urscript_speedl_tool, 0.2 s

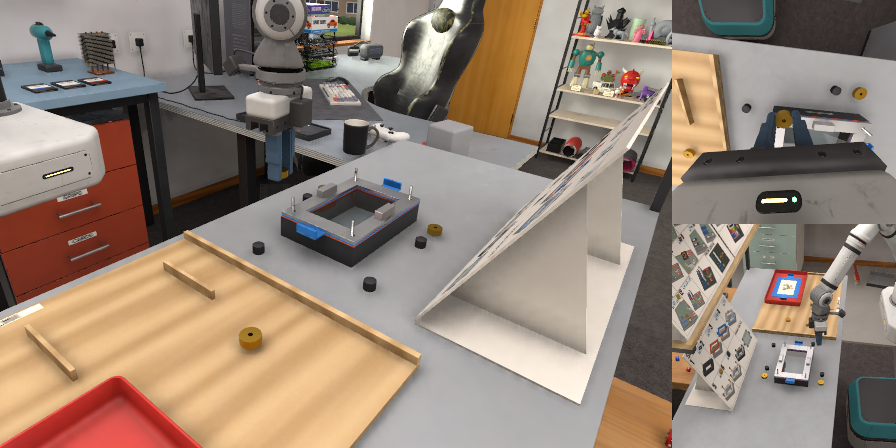R -71 266 666, 0 100 0, 44 0 90, 22. Base. Camera 369, 3 47 88, 100 -6 0

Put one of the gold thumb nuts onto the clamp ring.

speedl(in_tool([-0.098, -0.047, 0.014, 0.00, 0.00, -0.83]), a=5)
rq_move(224)
set_base([0.000, 0.000, 0.00])
